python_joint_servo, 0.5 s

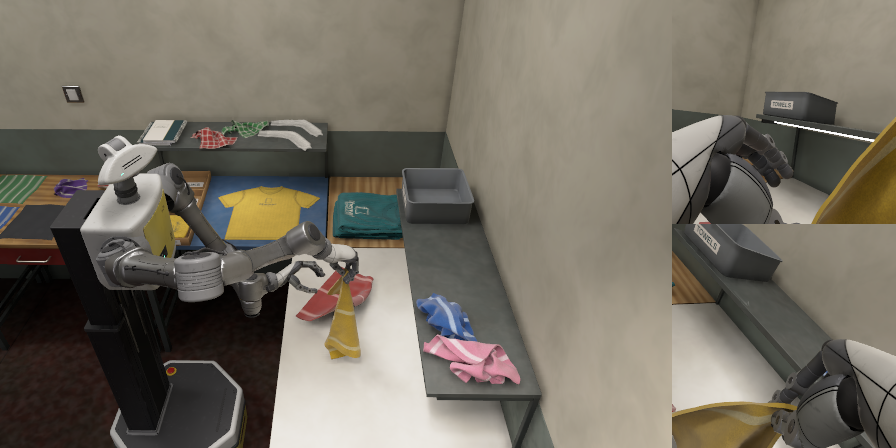R joints 108 61 -107 110 66 -40 68, 718 -135 402, 8 3 -100, 93 35 9, 0, tips 19 54 131, 28 65 138, 3 49 134, -11 49 131. L joints 27 1 -54 93 -60 -95 120, 626 -4 245, 85 -5 -53, -34 -81 -47, 45, tips 14 -21 134, 25 -82 135, 6 -83 135, -11 -84 132. Torso joints 795. Base. Camera 699 -1301 1485, 0 80 -61, 100 1 0
right.servo_j([1.884, 1.065, -1.869, 1.922, 1.149, -0.706, 1.188])
right.gripper.move(0.000)
right.move_thumb(0.019, 0.054, 0.131)
right.move_index(0.028, 0.065, 0.138)
right.move_middle(0.003, 0.049, 0.134)
right.move_ring(-0.011, 0.049, 0.131)
left.servo_j([0.479, 0.010, -0.945, 1.621, -1.047, -1.662, 2.101])
left.gripper.move(0.045)
left.move_thumb(0.014, -0.021, 0.134)
left.move_index(0.025, -0.082, 0.135)
left.move_middle(0.006, -0.083, 0.135)
left.move_ring(-0.011, -0.084, 0.132)
torso.move(0.795)
base.move(0.000, 0.000, 0.000)

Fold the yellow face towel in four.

right.servo_j([1.885, 1.066, -1.869, 1.924, 1.150, -0.706, 1.187])
right.move_thumb(0.021, 0.074, 0.120)
right.move_index(0.020, 0.034, 0.126)
right.move_middle(0.006, 0.042, 0.130)
right.move_ring(-0.011, 0.051, 0.132)
left.servo_j([0.577, -0.004, -0.948, 1.374, -0.976, -1.620, 2.283])
left.gripper.move(0.049)
left.move_thumb(0.013, -0.018, 0.134)
left.move_index(0.025, -0.083, 0.135)
left.move_middle(0.006, -0.084, 0.135)
left.move_ring(-0.011, -0.084, 0.131)
